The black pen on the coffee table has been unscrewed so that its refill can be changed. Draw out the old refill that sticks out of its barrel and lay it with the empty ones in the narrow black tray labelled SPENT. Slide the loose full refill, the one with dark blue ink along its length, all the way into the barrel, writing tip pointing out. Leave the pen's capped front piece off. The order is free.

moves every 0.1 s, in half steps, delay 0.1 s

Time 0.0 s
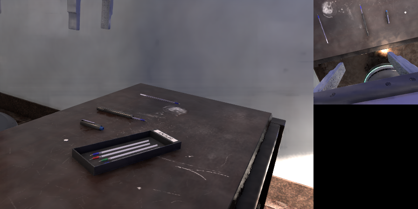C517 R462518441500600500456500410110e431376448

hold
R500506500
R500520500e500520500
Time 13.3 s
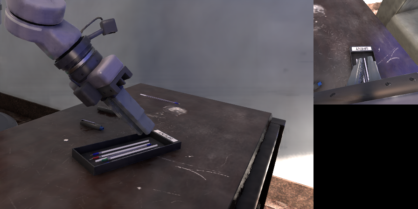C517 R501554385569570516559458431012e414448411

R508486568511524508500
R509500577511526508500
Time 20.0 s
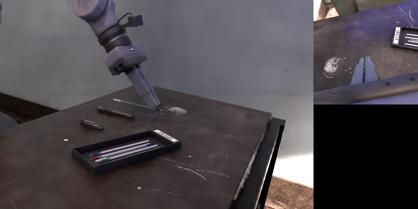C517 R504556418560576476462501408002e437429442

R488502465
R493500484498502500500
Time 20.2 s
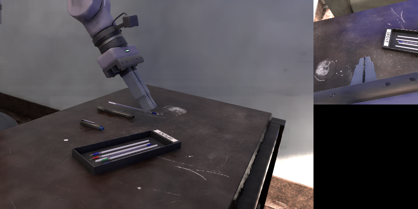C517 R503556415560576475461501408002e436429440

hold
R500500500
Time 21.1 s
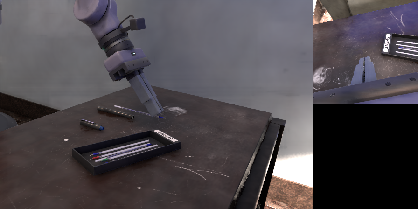C517 R511557411560576474460500408002e435437440

R556520483500500500500
R527518495
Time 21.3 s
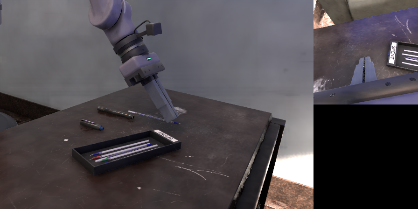C517 R518560409560576474460500408002e433445441

R504514503
R495508503
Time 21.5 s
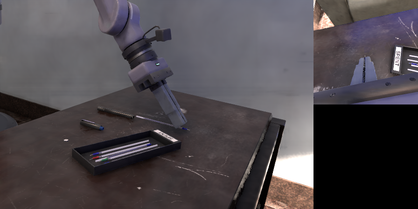C517 R520561408559576474460500408003e432447441

hold
hold
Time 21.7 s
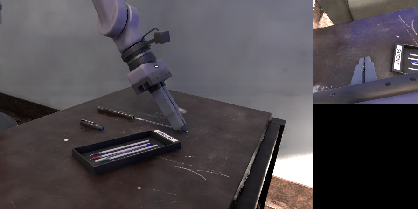C517 R520562409560576474460500408003e432447441

hold
R494500501
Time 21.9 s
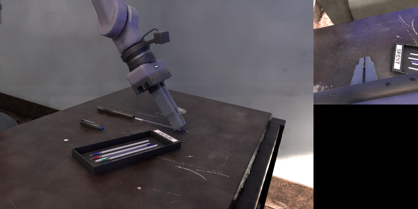C517 R520562409560576474461500408003e432447441

R489498504
R487498506
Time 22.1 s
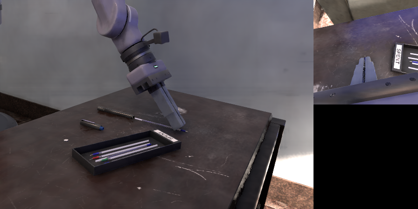C517 R519562409560576474460500408003e433447441

R484500507
R487500506
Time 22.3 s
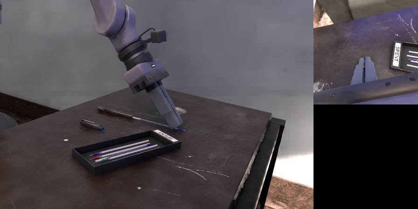C517 R518562409560576474460500408003e433445441

R487502504
R487502506
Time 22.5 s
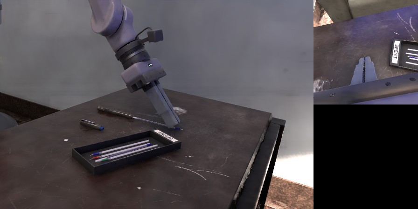C517 R516562410560576474461500408003e434443441

R484500507
R478498508
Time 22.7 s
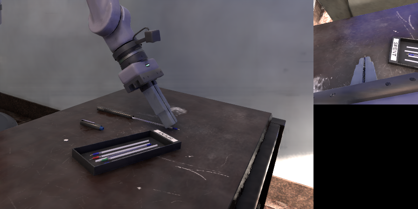C517 R514562411560576474461500408003e434442441

R474500510
R474502512
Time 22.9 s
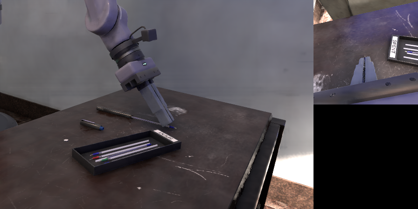C517 R512562412560576474460500408003e435439441

R478500510
R487500506
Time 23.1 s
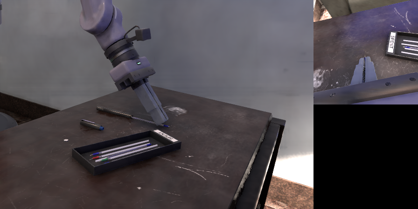C517 R509562413560576474461500408003e435438441

hold
hold
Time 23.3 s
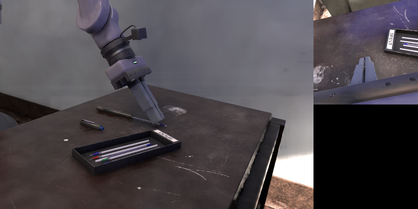C517 R508562414560576474461500408003e435438441

R491500505
R482500509
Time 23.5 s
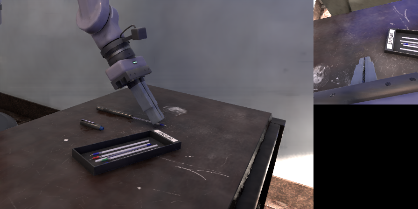C517 R508562414560576474460500408003e435438441

R476500510
R474502510
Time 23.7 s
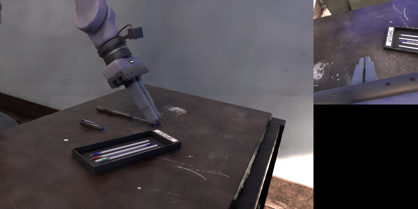C517 R505562415560576474460500408003e435436441

R474502512
R474500512
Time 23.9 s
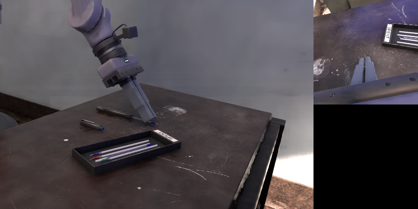C517 R502562416560576474461500408003e436435441

R476500510
R478500510
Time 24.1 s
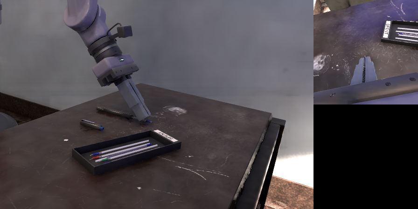C517 R499562417560576474461500408003e436434442

R480502509
R485502505
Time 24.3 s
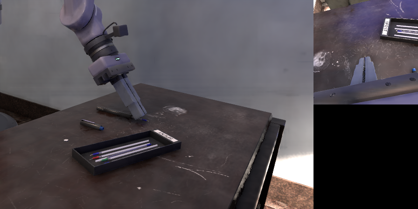C517 R497562418560576474461500408003e436433442

R491502503
hold
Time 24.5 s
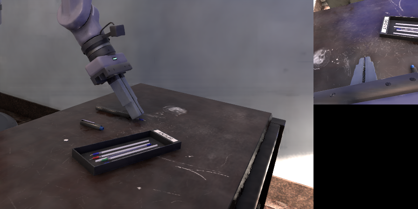C517 R496562419560576474461500408003e436433442

R500500500
hold
R500500500500500500510
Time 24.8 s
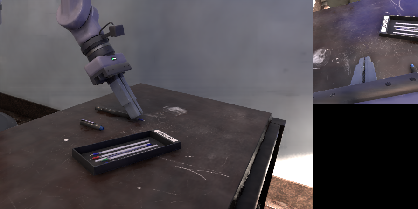C517 R495562419560576474461500408003e436433442

hold
hold
hold
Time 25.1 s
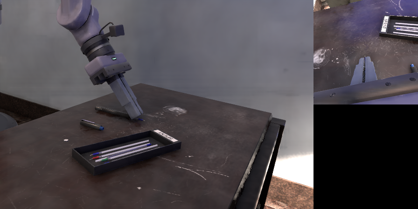C517 R495562419560576474461500408003e436433442

R500498500
R502490498
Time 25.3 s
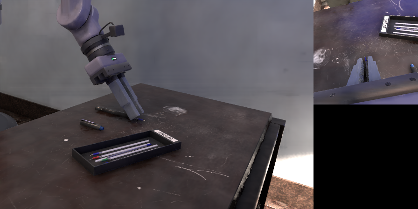C517 R495562419560576474461500408013e436433442

R502480498502500502528
R496464501505500509500
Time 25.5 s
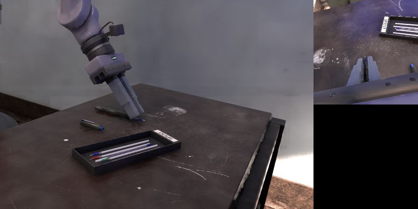C517 R496561419560576474461500408022e437430442

R485452505506500513500
R480446509507500518500
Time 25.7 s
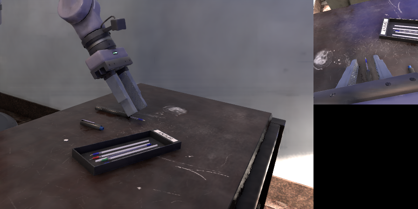C517 R495556419557579476460500408041e437423441

R478450508509500520500
R482462507507500518500
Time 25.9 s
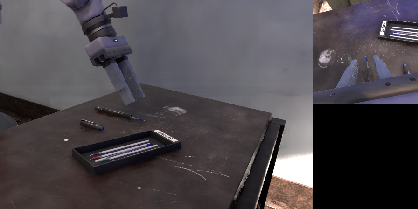C517 R492550420552583478460500408041e437415441

R489476504504500511500
R498488502503500507500
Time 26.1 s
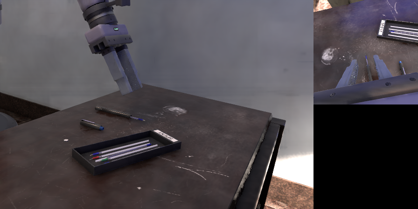C517 R491547421548585479460500408041e437412441

hold
R500498500
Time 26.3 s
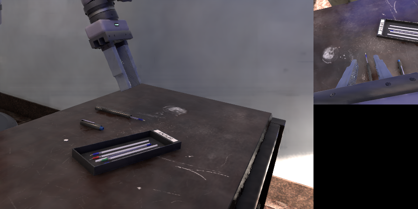C517 R490546421546587480460500408041e436410441

hold
hold
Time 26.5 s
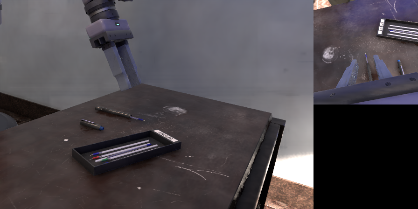C517 R490545421546587480460500408041e436410441

hold
hold
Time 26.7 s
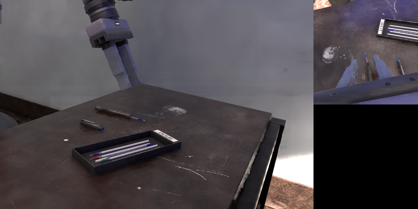C517 R490545421546587481460500408041e436410441

hold
hold
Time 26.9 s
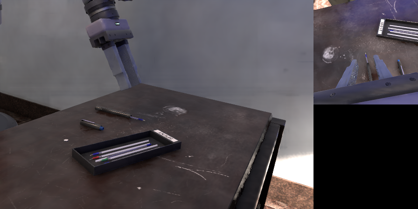C517 R490545421546587481460500408041e436410441

hold
hold
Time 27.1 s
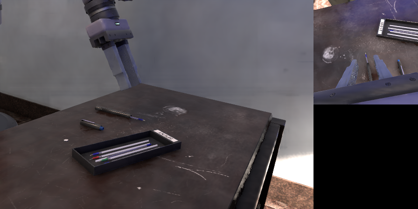C517 R490545421546587481460500408041e436410441

hold
hold
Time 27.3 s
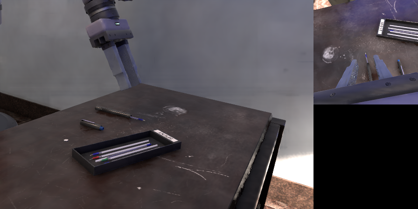C517 R490545421546587481460500408041e436410441

done
